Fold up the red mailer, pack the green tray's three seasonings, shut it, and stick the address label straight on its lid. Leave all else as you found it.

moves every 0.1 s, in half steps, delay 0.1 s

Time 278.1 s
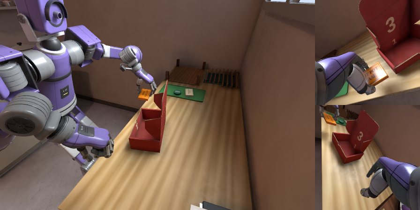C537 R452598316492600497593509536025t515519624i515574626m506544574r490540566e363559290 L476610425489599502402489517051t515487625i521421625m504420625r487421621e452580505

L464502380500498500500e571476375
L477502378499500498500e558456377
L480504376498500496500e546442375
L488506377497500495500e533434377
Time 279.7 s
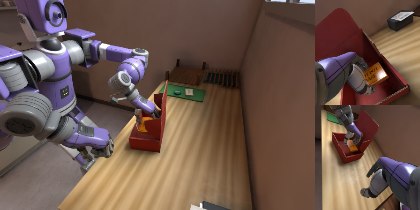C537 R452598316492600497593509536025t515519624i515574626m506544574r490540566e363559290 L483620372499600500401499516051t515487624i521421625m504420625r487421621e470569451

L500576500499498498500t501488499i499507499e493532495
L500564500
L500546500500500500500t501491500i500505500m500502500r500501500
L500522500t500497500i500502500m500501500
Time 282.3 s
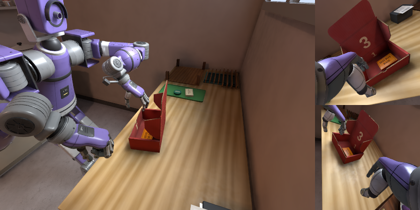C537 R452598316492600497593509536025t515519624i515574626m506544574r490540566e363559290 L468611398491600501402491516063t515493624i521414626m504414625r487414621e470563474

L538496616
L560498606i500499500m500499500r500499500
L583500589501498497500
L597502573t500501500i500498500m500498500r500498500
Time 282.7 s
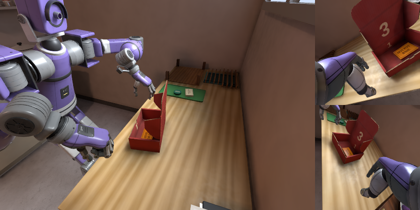C537 R452598316492600497593508536025t515519624i515574626m506544574r490540566e363559290 L477610423489599501402489516063t515493624i521414626m504414625r487414621e458560502

L605504568500498496500
L604504566499498494500t500502500r500498500
L604502566501498493500i500499500e485490518
L606502570i500499500m500499500
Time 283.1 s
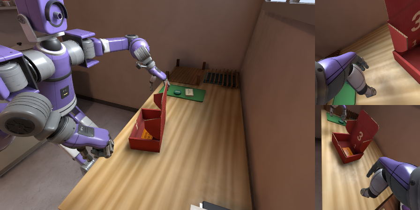C537 R452598316492600497593509536025t515519624i515574626m506544574r490540566e363559290 L499611438491600501401491514066t515494624i521412626m504412625r487412621e450560512

L603502567499500494500i500499500
L605504568499498494500t500502500i500498500m500498500r500499500
L603504564499498494500i500499500
L603502564499498494500i500499500r500498500
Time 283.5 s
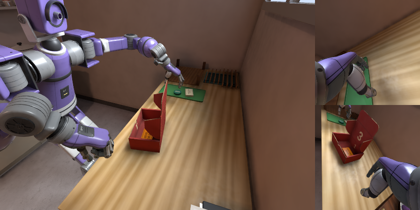C537 R452598316492600497593509536025t515519624i515574626m506544574r490540566e363559290 L522611453495600500401495514068t514495624i521411626m504411625r487411621e449559513

L597502561
L589502554502500495500i500499500m500499500
L577504545502500495500
L560504535500498496500e523502467
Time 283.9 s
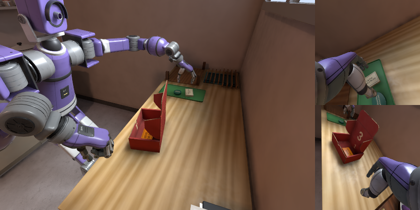C537 R452598316492600497593509536025t515519624i515574626m506544574r490540566e363559290 L543612467498600500401498513071t514496624i521410626m504410625r487409621e454561507

L536502519e515498478
L511500503501500497500e506494494
Le501496502
hold
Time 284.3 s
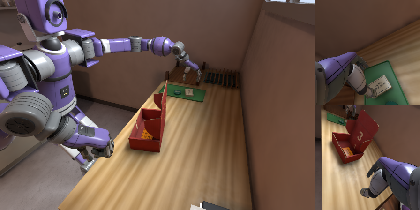C537 R452599316492600497593509536025t515519624i515574626m506544574r490540566e363559290 L552612472500600500401500512071t514496624i521410626m504409625r487409621e458561503

hold
L502524499
L503550501t501500500
L503566501m500501500
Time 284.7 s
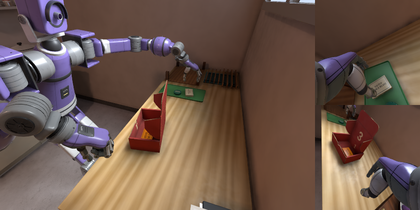C537 R452598316492600497593509536025t515519624i515574626m506544574r490540566e363559290 L552614472500600500401500512071t514496624i521410626m504409625r487409621e458561503

L503574501500498500500
L503570501
L501562502
L500548500
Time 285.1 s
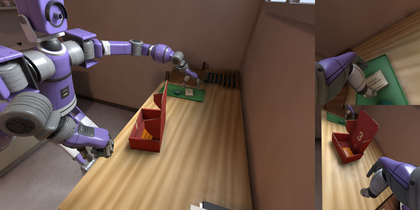C537 R452598316492600497593509536025t515519624i515574626m506544574r490540566e363559290 L552629473500600500401500512071t515496624i521410626m504410625r487409621e459567500

L500534500
L500516500
hold
L500500500
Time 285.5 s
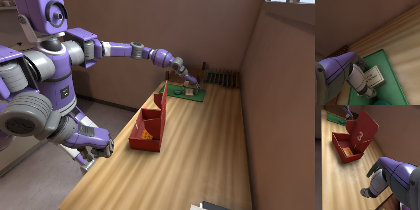C537 R452598316492600497593509536025t515519624i515574626m506544574r490540566e363559290 L552637473500600500401500512071t515496624i521410626m504410625r487409621e459571499

Lt500498500i500502500m500503500r500503500
Lt500492500i500508500m500508500r500509500
Lt500488500i500511500m500512500r500512500
Lt500489500i500511500m500512500r500512500
Lt500491500i500505500m500505500r500505500
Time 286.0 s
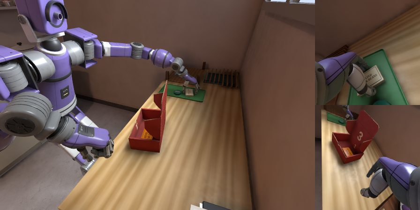C537 R452598316492600497593509536025t515519624i515574626m506544574r490540566e363559290 L552637473500600500401500512057t515490625i521417626m504418625r487417621e459571499

Lt500502500m500499500r500504500
Lt500497500i500502500m501500500r501500500
Lt500492499i500504499m501503499
Lt500488499i500506499m500504499r500502500
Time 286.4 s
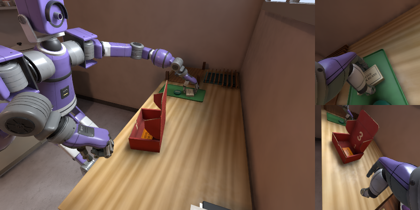C537 R452598316492600497593509536025t515519624i515574626m506544574r490540566e363559290 L552637473500600500401500512052t516488625i521421626m504421625r487422622e459571499

hold
Lt500488498i500508499m500505499
hold
Lr500503500
